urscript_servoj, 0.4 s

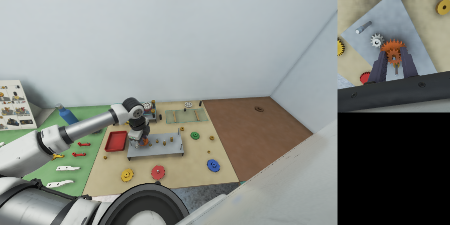R joints -59 99 89 134 83 84 56, 581 -50 79, 0 0 -100, 76 -65 0, 25. Torso joints 556. Base. Camera 243 -35 590, 64 -31 -71, -43 -90 0
servoj([-1.0331, 1.7311, 1.5563, 2.3424, 1.4464, 1.4658, 0.9794])
rq_move(196)
set_torso([0.556])
set_base([0.000, 0.000, 0.0000])

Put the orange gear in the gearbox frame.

servoj([-1.0305, 1.7198, 1.5839, 2.3448, 1.4744, 1.4534, 0.9753])
rq_move(254)
set_base([0.000, 0.000, 0.0001])
